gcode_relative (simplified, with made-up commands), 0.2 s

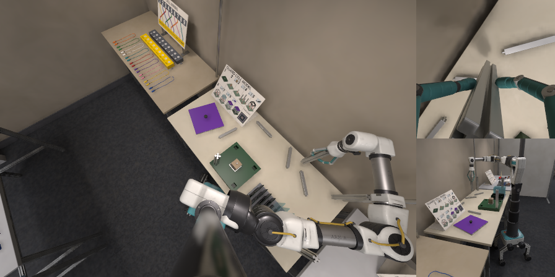R 503 -500 1111, 7 -6 -100, -92 38 -9, 30, tips 0 -21 199, 18 12 201, -19 12 201. Base. Head 24 69. Camera 27 9 1994, 33 15 -93, 40 -91 -1

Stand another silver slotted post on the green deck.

G91 G1 X-5.5 Y45.8 Z0.1 A0.0 B1.1 C-0.4 S15.5
